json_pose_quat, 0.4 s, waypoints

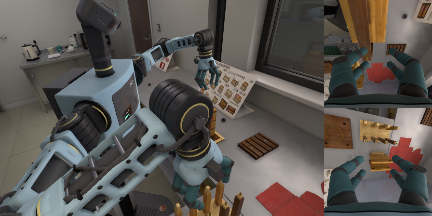R 412 -307 402, 19 16 -97, 64 73 25, 59, tips 18 -38 131, 19 38 131, -19 38 131, -19 -38 131. L 412 291 342, 15 -11 -98, 77 64 4, 44, tips 19 30 131, 19 -30 131, -19 -30 131, -19 30 131. Base. Camera 403 -547 753, -23 81 -54, 97 22 -9
{"right": {"position": [0.412, -0.307, 0.402], "rotation": [0.063, 0.354, 0.927, 0.110], "gripper": 0.059, "thumb": [0.018, -0.038, 0.131], "index": [0.019, 0.038, 0.131], "middle": [-0.019, 0.038, 0.131], "ring": [-0.019, -0.038, 0.131]}, "left": {"position": [0.412, 0.291, 0.342], "rotation": [0.091, 0.425, 0.900, -0.020], "gripper": 0.044, "thumb": [0.019, 0.030, 0.131], "index": [0.019, -0.030, 0.131], "middle": [-0.019, -0.030, 0.131], "ring": [-0.019, 0.030, 0.131]}, "base": [0.000, 0.000, 0.000]}

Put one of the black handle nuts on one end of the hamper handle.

{"right": {"position": [0.411, -0.297, 0.404], "rotation": [0.064, 0.353, 0.927, 0.107], "thumb": [0.018, -0.037, 0.131]}, "left": {"position": [0.411, 0.302, 0.340], "rotation": [0.092, 0.425, 0.900, -0.023], "thumb": [0.019, 0.030, 0.130], "index": [0.019, -0.031, 0.131], "middle": [-0.019, -0.031, 0.131]}, "base": [0.002, 0.080, -0.003]}
